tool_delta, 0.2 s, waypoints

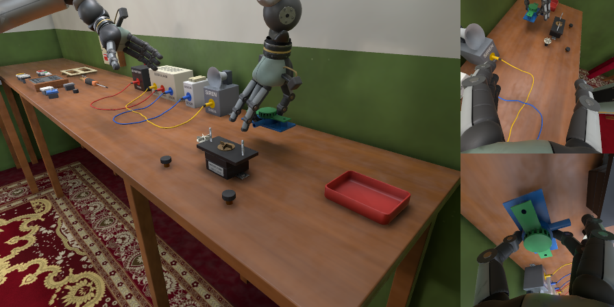R 81 250 708, -10 98 16, -89 -1 -46, 45, tips 0 -32 145, 23 78 145, 0 31 147, -23 85 142. L -283 145 924, 63 59 -50, -56 -9 -82, 126, tips 0 76 145, 23 -74 147, 0 -74 147, -23 -74 147. Base. Camera 335, -2 44 90, 100 5 0

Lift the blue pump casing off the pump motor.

R493482532501500499485t500513497i500501500m500479495r500497502 L500501500500500500500 B500500500
